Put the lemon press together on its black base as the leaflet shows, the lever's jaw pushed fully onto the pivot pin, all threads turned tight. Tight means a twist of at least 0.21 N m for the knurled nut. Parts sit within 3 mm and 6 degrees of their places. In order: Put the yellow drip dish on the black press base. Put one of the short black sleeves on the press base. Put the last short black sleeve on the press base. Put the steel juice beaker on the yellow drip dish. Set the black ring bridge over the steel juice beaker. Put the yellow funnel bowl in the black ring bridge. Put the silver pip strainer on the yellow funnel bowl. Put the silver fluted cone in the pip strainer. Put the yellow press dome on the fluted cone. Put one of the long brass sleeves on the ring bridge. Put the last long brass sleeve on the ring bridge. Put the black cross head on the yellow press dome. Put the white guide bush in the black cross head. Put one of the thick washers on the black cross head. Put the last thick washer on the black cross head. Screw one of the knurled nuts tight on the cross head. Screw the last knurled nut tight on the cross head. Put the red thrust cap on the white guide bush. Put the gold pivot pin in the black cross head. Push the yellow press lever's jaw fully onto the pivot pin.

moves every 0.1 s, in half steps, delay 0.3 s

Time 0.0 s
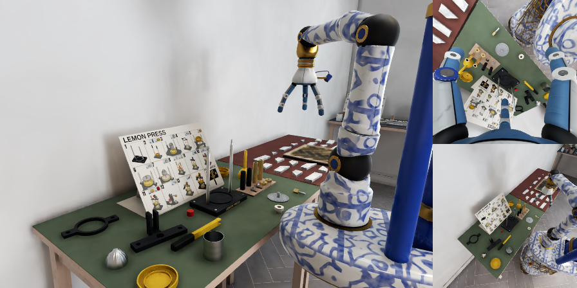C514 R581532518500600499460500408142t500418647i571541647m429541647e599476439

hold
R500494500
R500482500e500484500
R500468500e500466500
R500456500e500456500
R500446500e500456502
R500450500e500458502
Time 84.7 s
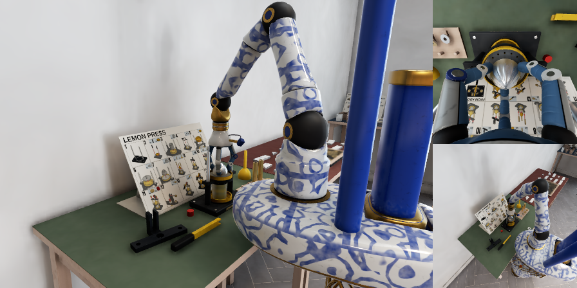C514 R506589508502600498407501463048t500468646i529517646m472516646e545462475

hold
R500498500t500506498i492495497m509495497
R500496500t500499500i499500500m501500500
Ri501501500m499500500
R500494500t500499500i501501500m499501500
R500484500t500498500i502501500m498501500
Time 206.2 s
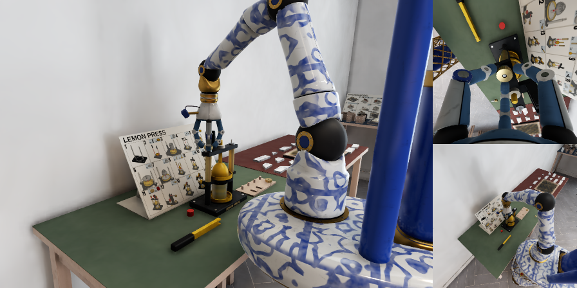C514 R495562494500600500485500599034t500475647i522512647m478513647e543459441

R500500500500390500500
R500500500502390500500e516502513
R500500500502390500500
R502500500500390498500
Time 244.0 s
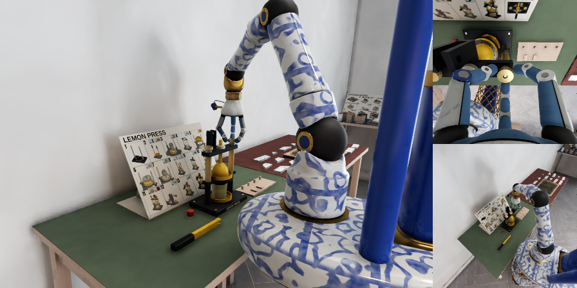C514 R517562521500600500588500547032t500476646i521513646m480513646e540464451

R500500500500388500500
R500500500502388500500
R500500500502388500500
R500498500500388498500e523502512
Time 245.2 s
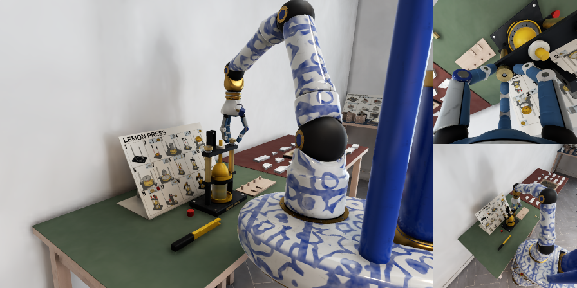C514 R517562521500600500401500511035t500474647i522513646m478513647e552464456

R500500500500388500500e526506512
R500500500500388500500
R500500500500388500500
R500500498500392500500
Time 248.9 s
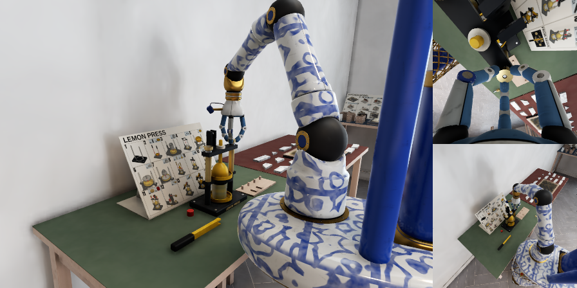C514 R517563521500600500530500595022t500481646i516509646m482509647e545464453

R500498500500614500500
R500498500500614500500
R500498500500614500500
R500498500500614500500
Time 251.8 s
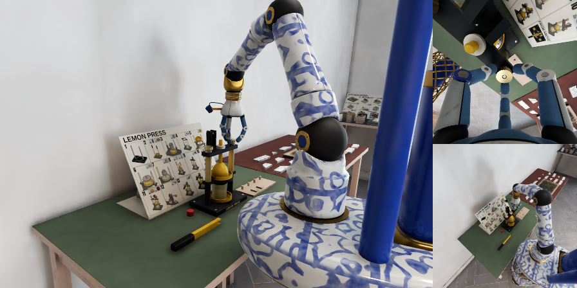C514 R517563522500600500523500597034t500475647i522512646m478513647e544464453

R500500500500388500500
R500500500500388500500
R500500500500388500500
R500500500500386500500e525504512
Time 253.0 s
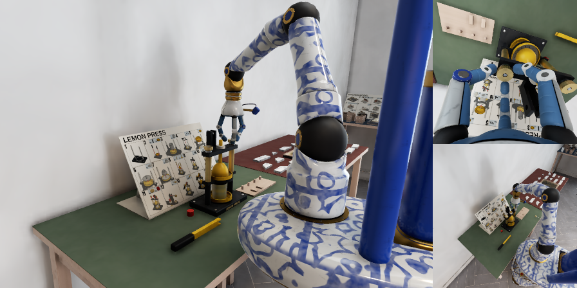C514 R517563522499600500427500432034t500475647i522512646m478513647e557466459

R502500500500406500500
R500498500500430500500
R498500500500462500500
R500500500
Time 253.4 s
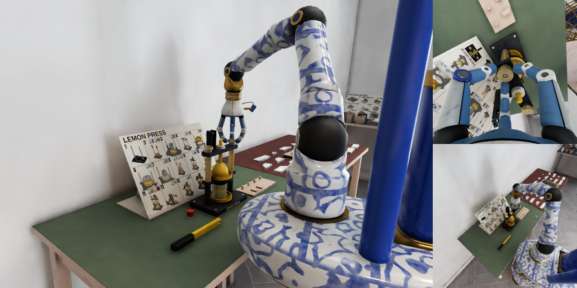C514 R517563521500600500500500400034t500475647i522512646m478513647e562467462

hold
hold
Rt500503500i498499500m503498500
Rt500505500i496498500m505497500
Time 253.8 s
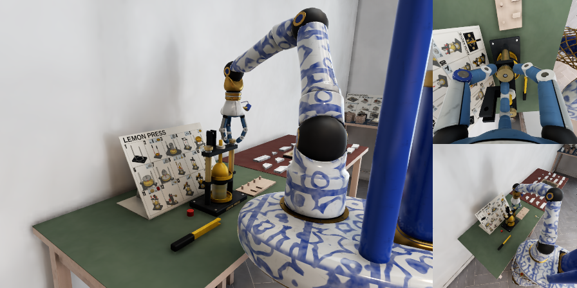C514 R517562521500600500524500403034t500475647i522512646m478513647e564468463

R500500500500502500500t500505500
R500500500500504500500t500505500i496498500m505497500
R500500500500512500500t500501500i500499500m501499499
R500500500500524500500t500505497i494496497m507496496
R500500500500548500500t500510495i487493494m513492493
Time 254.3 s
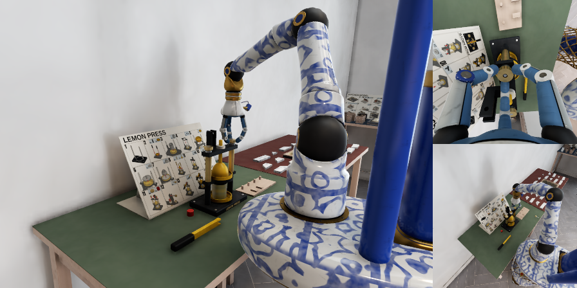C514 R517562521500600500524500403027t500479647i519511646m481511647e564468463

R500500500500572500500t500514493i483492491m517490491
R500498500500594500500m516491492
R500498498500606500500t500512495
R500498498500612502500m515492492
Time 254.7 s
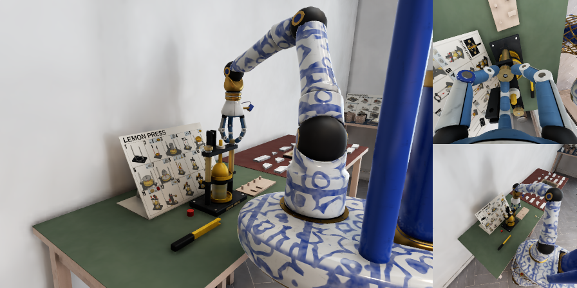C514 R517563522500600500503500400023t500481646i518510646m483510646e563468462

R500498498500614502500
R500498498500616500500
R498498498498614500500
R498498498498614500500
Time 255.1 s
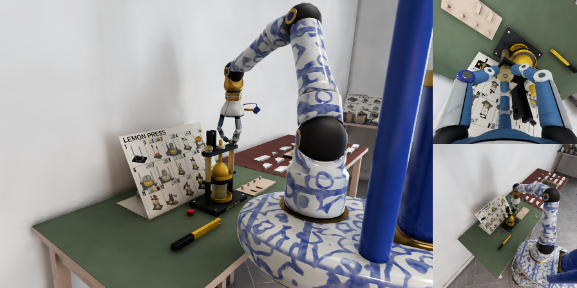C514 R517563522500600500433500426022t500481646i518510646m484509646e558466459

R498498498500614500500
R498498498500614500500
R498498500500614502500
R496498499500614502500e487498494
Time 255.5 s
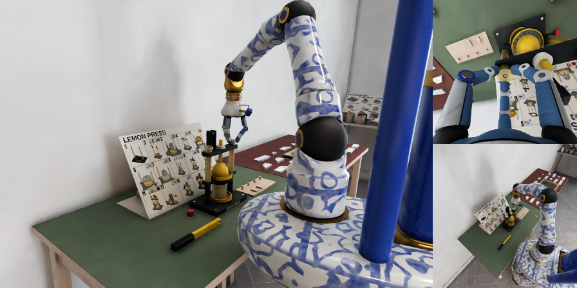C514 R517563522500600499400500503022t500481646i518510646m484509646e553465457

R496498499500614500500
R496498499500614500500
R496498499500614500500
R496498499500616502500
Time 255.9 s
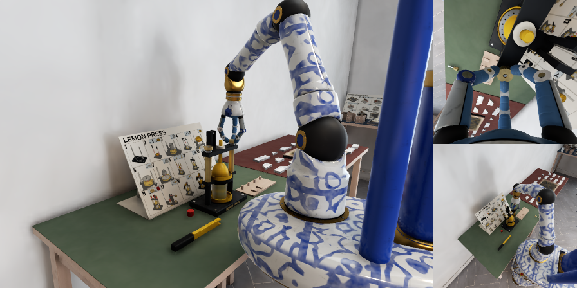C514 R518563521500600500437500578022t500481646i518510646m483509646e549464455

R496498501500614502500
R496498501500614500500
R496498501500614500500
R498498502500614500500
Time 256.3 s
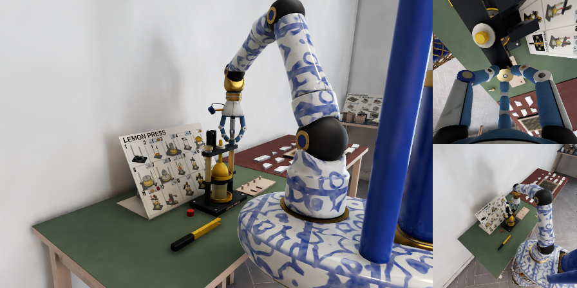C514 R518563521500600500519500598022t500481646i518510646m483509646e545464453

R498498502500614500500
R498498502500614500500e487502494
R498498502500614500500
R500498502500614500500
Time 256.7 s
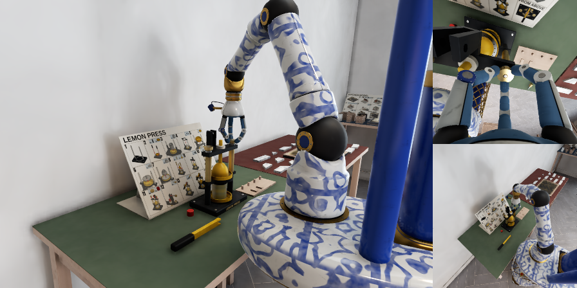C514 R517563521500600499587500550022t500481646i517510646m483509646e540464452

R500498502500612500500
R500498502500594500500
R500498500500570500500
R500498500500538500500i484490492m516492492
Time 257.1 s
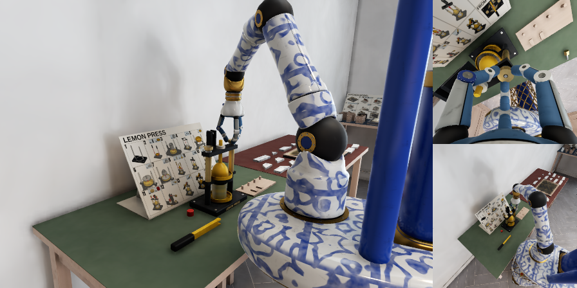C514 R517563521500600499594500467022t500482646i518511646m483510646e536465450

R500498500500512500500
Rt500508496i489493494m511495495
hold
hold
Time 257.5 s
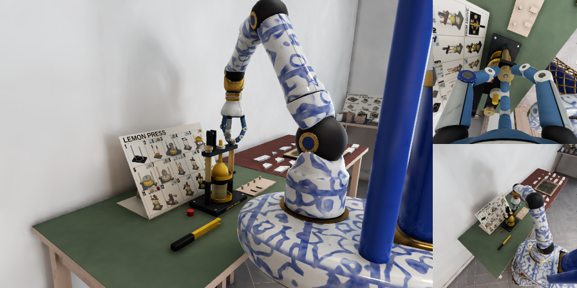C514 R517563521500600500564500423022t500482646i518510646m484510646e533465449

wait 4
Rt500504499i494497498m505497498
R502496500500496500500t500501500i499500500m501500500
R502496500500484500500t500499500i501500500m499500500
R500498500500466500500t500499499i501501499m499501499
R500498500502440500500t500498499i502501499m499501499
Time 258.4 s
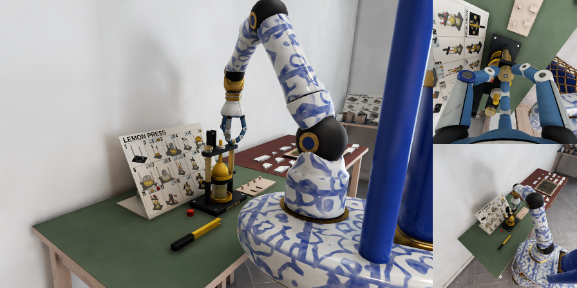C514 R517563521500600500564500423024t500481646i519511646m483510647e533465449

R500500500502418500500t500497500i503501500m499502500
R502500500500400500500m499502500
R500500500500388498500t500498500i501500500m498502500
R500498500502384500500t500498500m498501500
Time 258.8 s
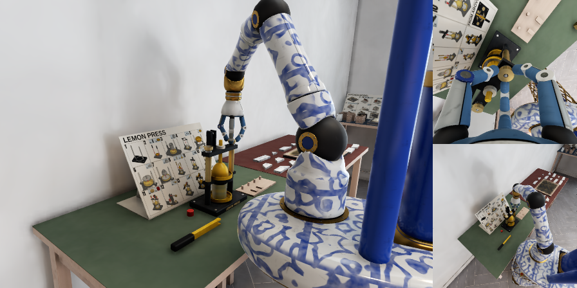C514 R517562521500600500586500449029t500479646i521512646m481511646e535465449

R500498500502384500500t500498500e527496508
R500500500500384500500
R500500500500384500500
R500500500500384500500i500500501
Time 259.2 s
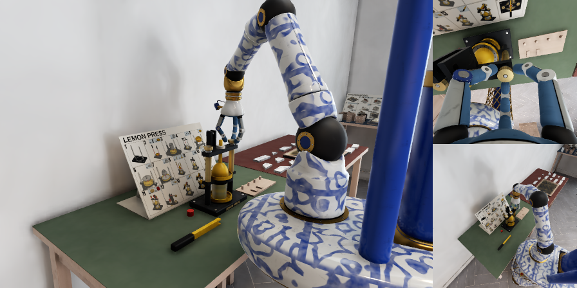C514 R517562521500600500595500530033t500476646i522512646m479513646e539464451

R500500500500384500500
R500500500500384500500
R500500500502384500500
R500498500502384500500
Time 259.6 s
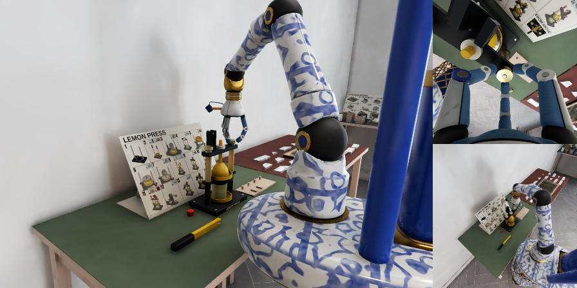C514 R517563521500600500538500593034t500475646i522512646m479513646e543464453

R500498500500382498500
R500500500500382498500e525502512
R500500500500384500500
R502500500500384500500
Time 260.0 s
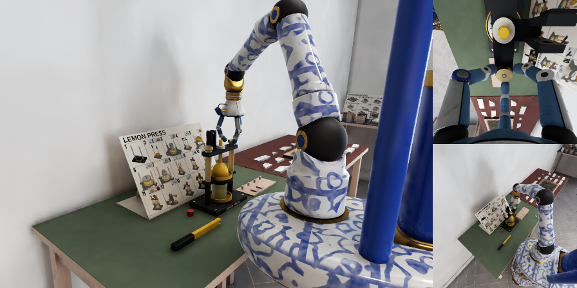C514 R517562521500600500453500588034t500475646i522512647m479513646e547464454

R500500500500384500500
R498500500500384500500
R500500500500386500500
R500500498500404500500
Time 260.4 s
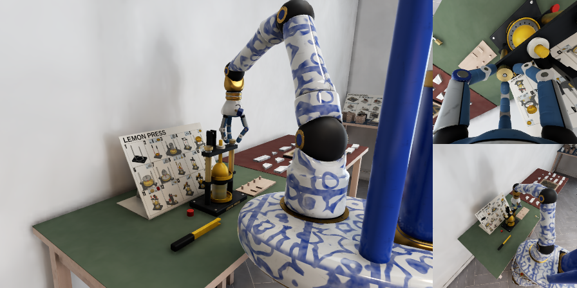C514 R517563521500600500402500519034t500475646i522512647m479513646e552465456

R500500498502430500500
R500500500502462500500
hold
hold
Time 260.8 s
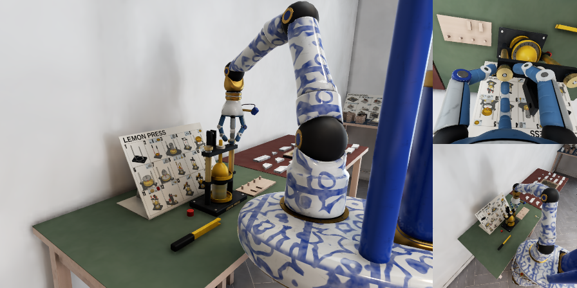C514 R517563521500600500416499446034t500475646i522512647m479513646e556465458

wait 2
Rt500504500i495498500m504497500
hold
Rt500504500i495497500m504497500
R500500500500504500500t500499500i495497499m504497500
